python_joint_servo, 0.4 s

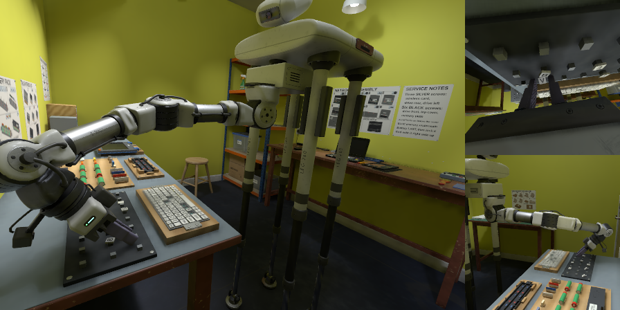R joints 10 88 -105 54 -57 111 -143, 731 170 17, -67 -8 -74, 14 -99 -2, 24. Torso joints 607. Base. Camera 803 602 284, -59 -78 -21, -81 59 8
arm.servo_j([0.173, 1.539, -1.829, 0.940, -1.001, 1.940, -2.500])
arm.gripper.move(0.024)
torso.move(0.607)
base.move(0.000, 0.000, 0.000)

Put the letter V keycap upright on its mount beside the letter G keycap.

arm.servo_j([0.174, 1.542, -1.827, 0.942, -0.999, 1.942, -2.498])
arm.gripper.move(0.011)
